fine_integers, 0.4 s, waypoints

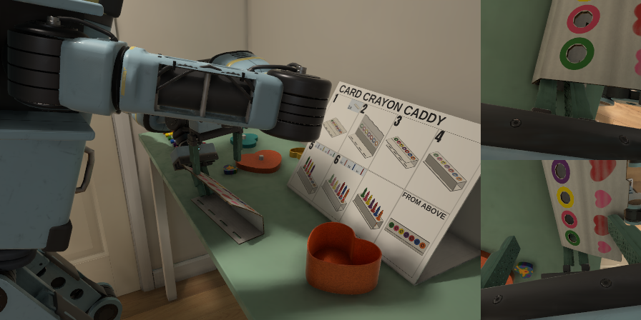R 374 -74 112, 1 1 -100, -100 -7 -1, 103. L 358 -31 19, -6 -69 -73, -99 -7 14, 10. Base. Camera -2 -818 500, 46 78 -42, 86 -52 -2
37410,-7367,11217,-22921,21368,-13,10340,35752,-3096,1906,18528,-16340,5889,1015,0,0,0

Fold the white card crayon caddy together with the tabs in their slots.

35348,-7555,7269,-22992,21369,45,10374,35754,-3096,1274,19251,-17098,4752,1046,7,4,1
